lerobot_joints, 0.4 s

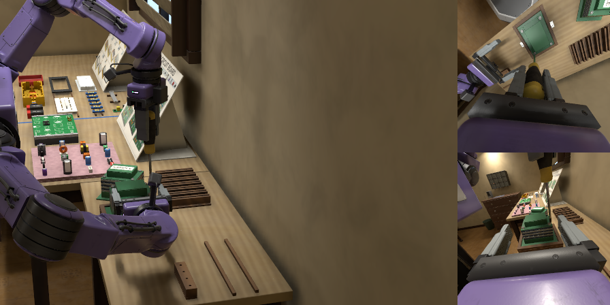R joints 81 76 68 122 22 -52 68, 380 -99 922, 2 100 0, 100 -2 0, 94. L joints 145 7 57 94 -8 -87 45, 419 -24 1040, 0 0 -100, 67 74 0, 33. Torso joints 677. Base. Camera 120 -1618 1591, 28 90 -35, 96 -29 2
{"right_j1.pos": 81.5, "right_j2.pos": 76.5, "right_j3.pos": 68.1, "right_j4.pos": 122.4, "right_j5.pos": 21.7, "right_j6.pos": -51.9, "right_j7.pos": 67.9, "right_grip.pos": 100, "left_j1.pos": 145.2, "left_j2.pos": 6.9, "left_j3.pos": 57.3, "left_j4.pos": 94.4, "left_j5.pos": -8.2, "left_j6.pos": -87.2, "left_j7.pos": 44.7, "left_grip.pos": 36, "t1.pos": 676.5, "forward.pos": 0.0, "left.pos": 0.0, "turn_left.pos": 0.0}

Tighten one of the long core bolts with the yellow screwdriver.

{"right_j1.pos": 81.4, "right_j2.pos": 76.5, "right_j3.pos": 68.1, "right_j4.pos": 122.3, "right_j5.pos": 21.7, "right_j6.pos": -51.9, "right_j7.pos": 67.8, "right_grip.pos": 100, "left_j1.pos": 156.1, "left_j2.pos": -2.9, "left_j3.pos": 44.4, "left_j4.pos": 93.4, "left_j5.pos": 7.5, "left_j6.pos": -80.5, "left_j7.pos": 86.6, "left_grip.pos": 0, "t1.pos": 676.9, "forward.pos": 0.0, "left.pos": -0.1, "turn_left.pos": 0.0}
